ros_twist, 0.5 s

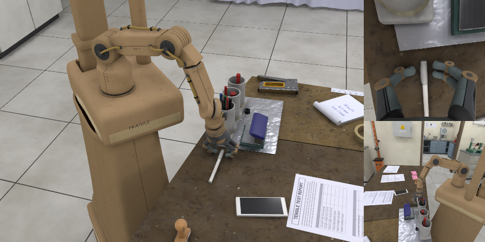R 308 246 3, -11 25 -96, 73 68 10, 28, tips 0 -22 108, 10 20 109, -10 20 109. Camera 1151 -276 887, -73 33 -60, 45 89 -5

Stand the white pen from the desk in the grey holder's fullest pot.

twist: {linear: {x: 0.000, y: 0.003, z: -0.011}, angular: {x: 0.00, y: 0.00, z: 0.00}}
gripper: {position: 0.000}
thumb: {thumb_x: 0.000, thumb_y: 0.034, thumb_z: -0.016}
index: {index_x: 0.000, index_y: -0.029, index_z: -0.014}
middle: {middle_x: 0.000, middle_y: -0.028, middle_z: -0.013}
